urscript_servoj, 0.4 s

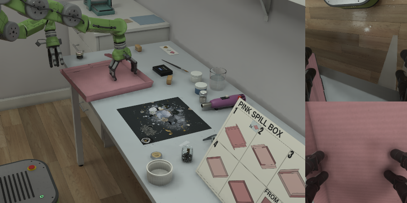R joints -21 56 0 17 156 79 -4, 651 10 772, 11 1 -99, -99 -5 -11, 97, tips 18 -54 146, 18 59 145, -18 53 146, -18 -54 147. L joints 38 -8 31 70 148 138 2, 378 325 749, -1 -43 -90, 2 90 -43, 126, tips 18 74 146, 18 -74 147, -18 -74 146, -18 74 147. Torso joints 720. Base. Camera -48 -1785 1651, 38 79 -48, 90 -43 1
servoj([-0.3602, 0.9738, -0.0059, 0.3039, 2.7213, 1.3708, -0.0715]) # right
rq_move(59) # right
set_thumb([0.018, -0.054, 0.146]) # right
set_index([0.018, 0.059, 0.145]) # right
set_middle([-0.018, 0.053, 0.146]) # right
set_ring([-0.018, -0.054, 0.147]) # right
servoj([0.6641, -0.1472, 0.5419, 1.2225, 2.5775, 2.4142, 0.0291]) # left
rq_move(0) # left
set_thumb([0.018, 0.074, 0.146]) # left
set_index([0.018, -0.074, 0.147]) # left
set_middle([-0.018, -0.074, 0.146]) # left
set_ring([-0.018, 0.074, 0.147]) # left
set_torso([0.720])
set_base([0.000, 0.000, 0.0000])

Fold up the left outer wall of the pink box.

servoj([-0.3715, 0.6812, 0.2410, 0.4564, 2.6598, 1.4816, -0.0571]) # right
rq_move(86) # right
set_thumb([0.018, -0.054, 0.147]) # right
set_index([0.018, 0.045, 0.147]) # right
set_middle([-0.018, 0.060, 0.146]) # right
set_ring([-0.018, -0.055, 0.147]) # right
servoj([0.6769, -0.1312, 0.5422, 1.2040, 2.5700, 2.4194, 0.0123]) # left
set_index([0.018, -0.075, 0.146]) # left
set_middle([-0.018, -0.075, 0.146]) # left
